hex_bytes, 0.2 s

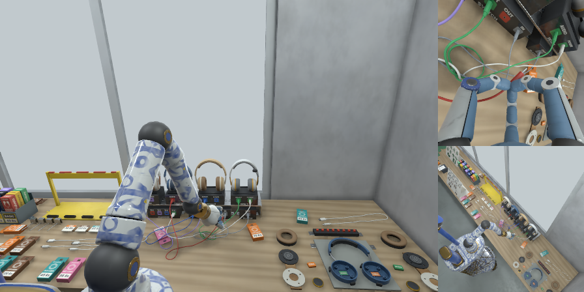R -26 681 885, 38 74 55, 92 -36 -16, 1, tips 0 -9 133, 6 4 130, -7 6 134. Base. Camera 784, -1 33 94, 100 4 0

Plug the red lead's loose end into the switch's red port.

8D76E69349F983B5CFFFF800800800800800800800800800800800800
